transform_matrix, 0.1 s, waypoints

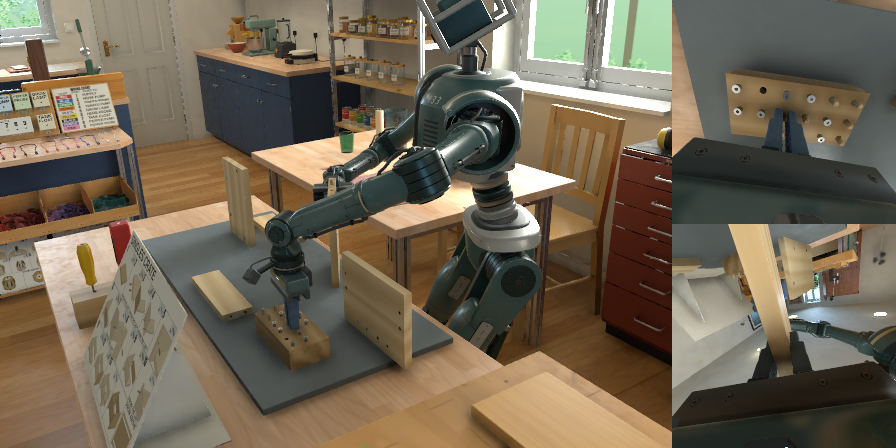R 376 25 190, 0 100 -1, -100 0 0, 18. L 459 410 78, 0 1 -100, 42 -91 -1, 6. Base. Camera 320 1534 737, 3 -93 -37, -100 -1 -5
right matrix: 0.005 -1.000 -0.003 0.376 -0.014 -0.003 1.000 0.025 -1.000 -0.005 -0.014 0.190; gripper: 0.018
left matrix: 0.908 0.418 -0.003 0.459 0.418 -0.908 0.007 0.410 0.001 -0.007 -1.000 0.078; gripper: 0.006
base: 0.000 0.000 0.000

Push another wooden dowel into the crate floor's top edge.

right matrix: 0.003 -1.000 -0.003 0.376 -0.021 -0.003 1.000 0.025 -1.000 -0.003 -0.021 0.188; gripper: 0.000
left matrix: 0.907 0.420 0.010 0.459 0.420 -0.907 0.008 0.410 0.012 -0.003 -1.000 0.078; gripper: 0.000
